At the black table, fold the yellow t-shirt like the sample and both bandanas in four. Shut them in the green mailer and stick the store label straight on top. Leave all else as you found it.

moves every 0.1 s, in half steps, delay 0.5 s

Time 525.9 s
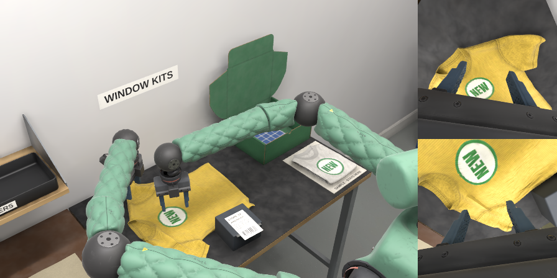C536 R473773532502600501599498513066e589707580 L431777547500600503516497599072e442709419

R556498542500534500500 L537498464500470500500
R559500545500536500503e547502524 L537498464500470500500
R560502543500536500500 L537500464500472500500e498502480
R560504541500536500503 L540500463500472500504e498502480
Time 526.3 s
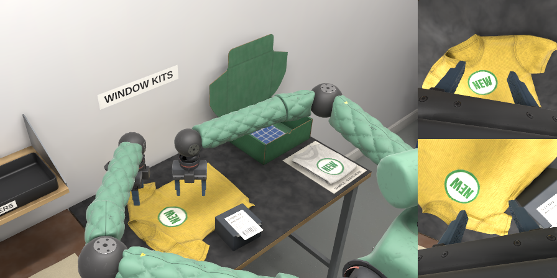C536 R485772543500600500599500489074e603706588 L437777540499600500494500600076e442707413

R561508539501534498500 L542500461500470500500e499502485
R561510537501534498500 L542504461499470497500e498506480
R561512537500534500500 L542504461499470497500e498506480
R563516538500536500505 L544504462500472500505e498508480
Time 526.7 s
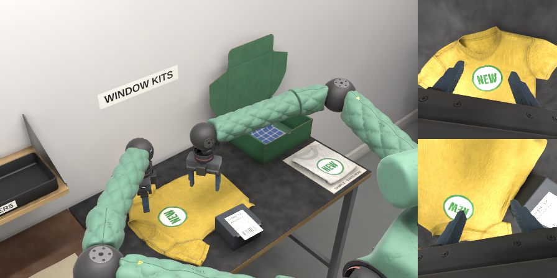C536 R495772551500600500595500468080e616705594 L444777533499600500475500597080e441707406

R565522538500536500500 L545506460500470500500e498510480
R557520532500530500500 L542506463500474500500e499508485
R546518526500524500500 L533504471500480500500e499504489
R529512514498516499500 L523502482500488500500
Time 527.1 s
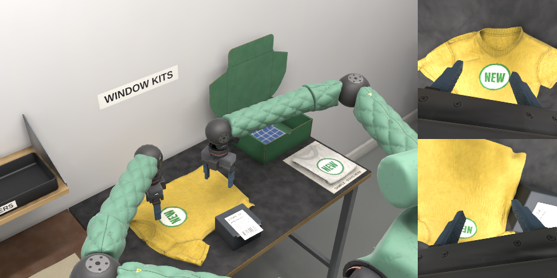C536 R509775559500600500582500442083e629705599 L453778524500600500453500588084e441707399

hold
R504498501500502500503
hold
hold
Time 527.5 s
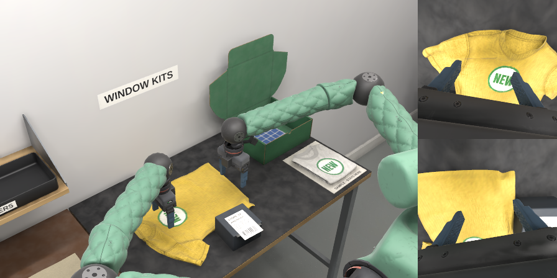C536 R520779566500600500568500427088e641706602 L460780517499600500439499579089e441707392

hold
hold
hold
hold
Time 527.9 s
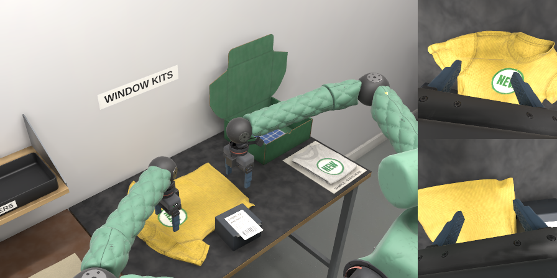C536 R522780567500600500564500423088e642707603 L461781516499600500436500576089e441707392

R503498499
L503498499
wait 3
R506510500 L499508497
R509524499 L497522497500502500500
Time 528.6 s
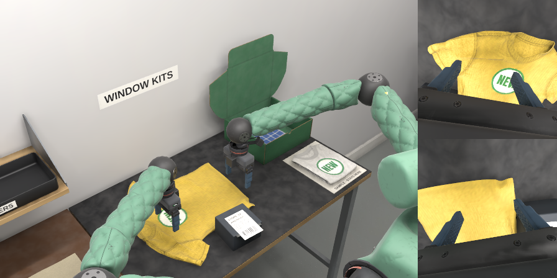C536 R522780567500600500564500424091e642707603 L462781516500600500436500577089e441707392

R511540497500502500500 L495540496498504499500
R511548497500504500500 L495548496500504500500
R511552497500504500500 L495550496500504500500
R511548499500504500500 L497544495500504500500e497518514
R507540498 L501538498500504500500
R504536499e487524500 L503534499
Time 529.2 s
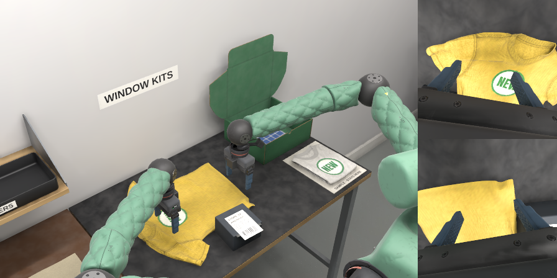C536 R523785567500600500564500423091e643710603 L461785515500600500437500577089e440709392

R503532499e485522499 L503532499
R502528501e488516498 L503528499
R503520499e490516499 L504520499
R503512499 L503512499
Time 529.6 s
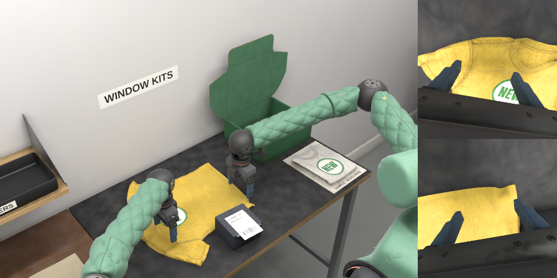C536 R525796566500600500562500422091e643716604 L459796515500600500439500579089e440713392

L502500501
R504502499
hold
hold
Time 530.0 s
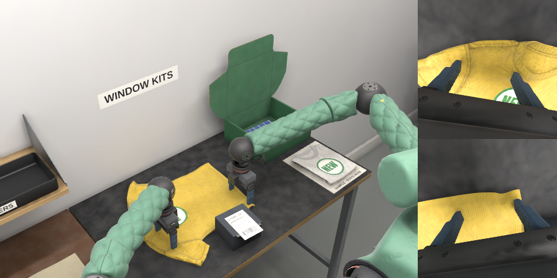C536 R525802566500600500562500422091e642718604 L459802514500600500439500579089e439716393

hold
R502500501 L503500499
R502502501500500500492 L503502499500500500494
L503504499
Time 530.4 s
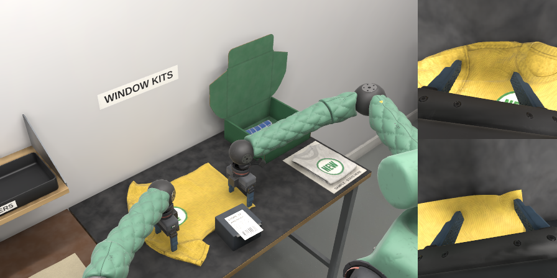C536 R525803566500600500562500422091e642718604 L459803514500600500439500579089e439716393

R503498499 L502502501
L504504501
R503500499500500500494 L504502501500500500492
L503504499
hold
R502502501
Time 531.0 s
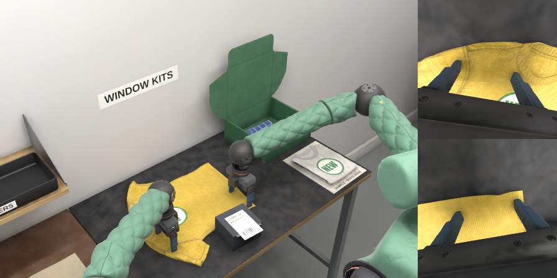C536 R525804566501600500562499422083e642719604 L459804514500600500439500579083e439717393

R502504501500500500493 L503502499500500500494
hold
R503500499 L503504499
R503502499
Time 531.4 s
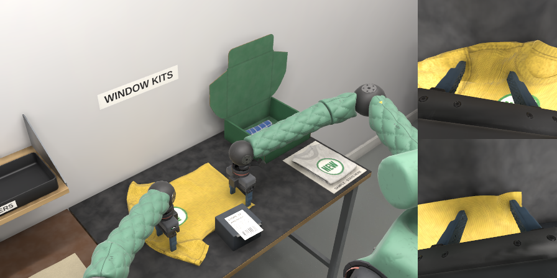C536 R525804566501600500562499422077e641719604 L459805515500600500439500579075e439717394

R503504499499500502492 L503502499500500500492
hold
R503502499500500500500
hold
R503504499500500500494 L503504499500500500494
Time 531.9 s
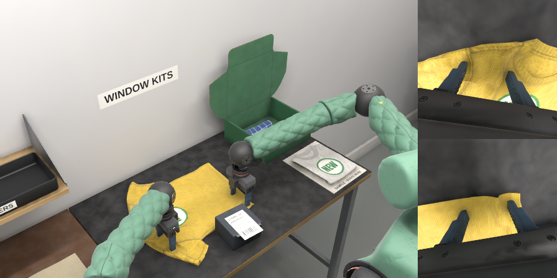C536 R525805566501600500562499422070e641719604 L459805515500600500439500579070e439717393

L503502499
R504504501500500500492 L503502499498500499493
hold
R502502501500500500494 L502502501499500502493
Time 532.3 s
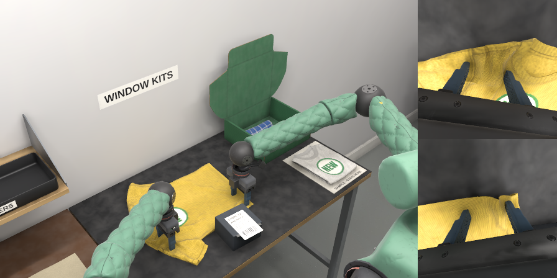C536 R525805566500600500562500422063e641719604 L460805515500600500439500579062e439717393

R503504499
R504504499500500500493 L503502499500500500493
hold
R503502499500500500493 L503504499500500500494
